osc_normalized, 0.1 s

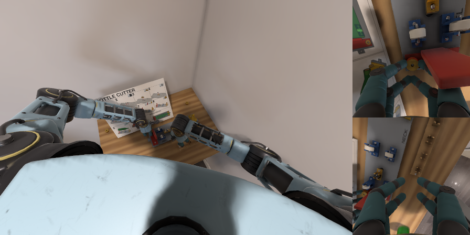R 308 41 130, 0 0 -100, -57 -82 0, 22, tips 19 -19 131, 19 19 131, -19 19 131, -19 -19 131. L 343 261 36, 0 0 -100, -89 -45 0, 19, tips 19 20 130, 19 -15 131, -19 -5 130, -19 5 130. Base. Camera 115 15 803, 43 10 -90, 22 -98 0

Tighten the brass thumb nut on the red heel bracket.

[0.000, 0.000, 0.000, 0.000, 0.000, 0.000, 0.60, 0.000, 0.000, 0.000, 0.000, 0.000, 0.000, 0.000, 0.000, 0.000, 0.000, 0.000, 0.000, 0.015, 0.003, -0.001, 0.000, 0.000, -0.191, 0.93, 0.000, 0.000, 0.000, 0.000, 0.006, 0.005, 0.000, 0.000, 0.000, 0.000, 0.000, 0.000, 0.000, 0.000, 0.000]
